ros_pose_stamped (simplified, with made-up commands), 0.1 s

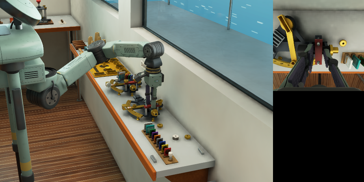R 670 -181 81, 0 0 -100, -9 -100 0, 25. Base. Camera -29 -1547 776, 38 84 -38, 91 -41 1
pose: {position: {x: 0.6696, y: -0.1808, z: 0.0813}, orientation: {x: -0.999, y: 0.047, z: 0.002, w: 0.001}}
gripper: {position: 0.0254}
base: {forward: 0.0000, left: 0.0000, turn_left: 0.000}

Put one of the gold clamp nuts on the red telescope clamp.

pose: {position: {x: 0.6697, y: -0.1808, z: 0.0964}, orientation: {x: -0.999, y: 0.047, z: 0.002, w: 0.001}}
